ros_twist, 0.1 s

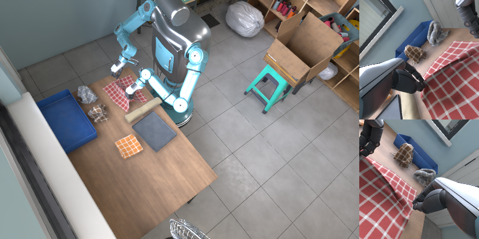R 448 -111 70, 6 0 -100, 100 -4 6, 0, tips 14 43 124, 21 51 126, 4 49 125. L 457 81 69, 6 0 -100, -100 4 -6, 0, tips 16 -46 123, 20 -59 124, 4 -43 121. Base. Camera 932 908 1505, -39 -31 -87, -78 61 13

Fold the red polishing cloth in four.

right_twist: {linear: {x: 0.001, y: 0.005, z: 0.010}, angular: {x: 0.00, y: 0.00, z: 0.00}}
right_gripper: {position: 0.000}
right_thumb: {thumb_x: -0.011, thumb_y: -0.047, thumb_z: 0.009}
right_index: {index_x: 0.009, index_y: 0.041, index_z: 0.011}
right_middle: {middle_x: 0.001, middle_y: 0.020, middle_z: 0.010}
left_twist: {linear: {x: 0.000, y: 0.000, z: 0.000}, angular: {x: 0.00, y: 0.00, z: 0.00}}
left_gripper: {position: 0.000}
left_thumb: {thumb_x: 0.000, thumb_y: 0.000, thumb_z: 0.000}
left_index: {index_x: 0.000, index_y: 0.000, index_z: 0.000}
left_middle: {middle_x: 0.000, middle_y: 0.000, middle_z: 0.000}
cmd_vel: {linear: {x: 0.000, y: 0.000}, angular: {z: 0.00}}
